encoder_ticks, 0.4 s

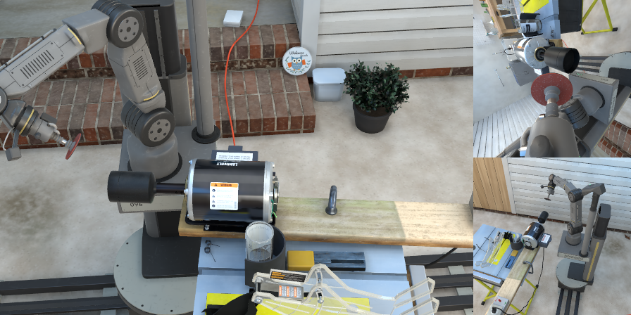R joints 54 2 8 100 41 112 -42, 350 -130 1158, 10 79 -61, 5 -61 -79, 0. Torso joints 394. Base. Camera 1390 210 2090, -72 2 -69, 5 100 -2
2665,2066,2137,3187,2518,3319,1565,0,394,0,0,2048

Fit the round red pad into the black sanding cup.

2677,2156,2124,3296,2598,3326,1454,0,394,0,0,2048
